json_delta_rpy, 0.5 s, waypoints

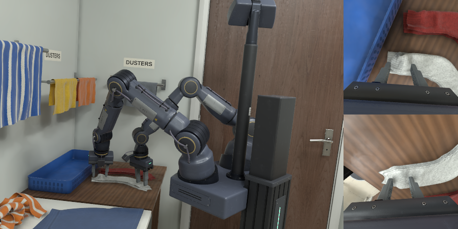R 385 145 29, 2 -15 -99, 100 5 1, 38. L 562 257 37, 29 -19 -94, -55 -84 0, 48. Base. Camera -678 1130 552, 67 -73 -13, -73 -68 8

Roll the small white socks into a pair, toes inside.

{"right": {"position": {"x": -14.4, "y": -0.9, "z": -4.6}, "rotation": {"roll": 8.6, "pitch": -2.1, "yaw": -0.7}}, "left": {"position": {"x": -28.0, "y": 24.8, "z": 45.3}}, "base": {"forward": 0.1, "left": 0.0, "turn_left": 0.0}}
